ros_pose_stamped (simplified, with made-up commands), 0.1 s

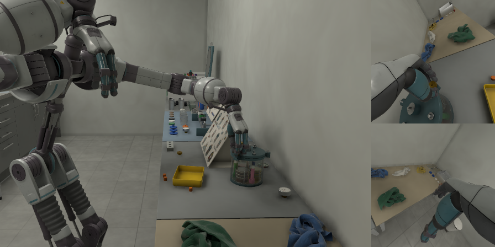R 460 -386 1298, -1 1 -100, 75 -66 -1, 119, tips 21 -14 152, 30 130 154, 6 130 155. L 761 177 967, 0 0 -100, -63 78 0, 18, tips 23 -40 153, 34 -77 154, 9 -80 154. Base. Camera 953 -1176 1417, -29 93 -24, 95 30 1
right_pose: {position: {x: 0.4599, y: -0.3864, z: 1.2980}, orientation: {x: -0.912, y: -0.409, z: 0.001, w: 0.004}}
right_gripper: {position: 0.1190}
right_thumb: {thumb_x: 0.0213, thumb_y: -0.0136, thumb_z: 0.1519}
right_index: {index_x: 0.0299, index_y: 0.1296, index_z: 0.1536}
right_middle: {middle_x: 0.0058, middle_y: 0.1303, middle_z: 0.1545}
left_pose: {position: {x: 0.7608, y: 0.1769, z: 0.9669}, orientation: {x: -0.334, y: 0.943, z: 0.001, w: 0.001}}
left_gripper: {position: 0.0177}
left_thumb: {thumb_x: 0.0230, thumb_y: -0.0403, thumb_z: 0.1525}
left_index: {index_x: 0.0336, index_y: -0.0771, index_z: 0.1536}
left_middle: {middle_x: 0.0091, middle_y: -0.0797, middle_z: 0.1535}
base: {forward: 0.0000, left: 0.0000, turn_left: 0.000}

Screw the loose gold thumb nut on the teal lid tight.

right_pose: {position: {x: 0.4599, y: -0.3864, z: 1.2981}, orientation: {x: -0.912, y: -0.409, z: 0.002, w: 0.004}}
right_thumb: {thumb_x: 0.0212, thumb_y: -0.0135, thumb_z: 0.1519}
right_index: {index_x: 0.0300, index_y: 0.1295, index_z: 0.1536}
right_middle: {middle_x: 0.0057, middle_y: 0.1302, middle_z: 0.1545}
left_pose: {position: {x: 0.7618, y: 0.1770, z: 0.9679}, orientation: {x: -0.354, y: 0.935, z: -0.004, w: 0.001}}
left_gripper: {position: 0.0040}
left_thumb: {thumb_x: 0.0240, thumb_y: -0.0403, thumb_z: 0.1525}
left_index: {index_x: 0.0326, index_y: -0.0771, index_z: 0.1536}
left_middle: {middle_x: 0.0091, middle_y: -0.0787, middle_z: 0.1535}
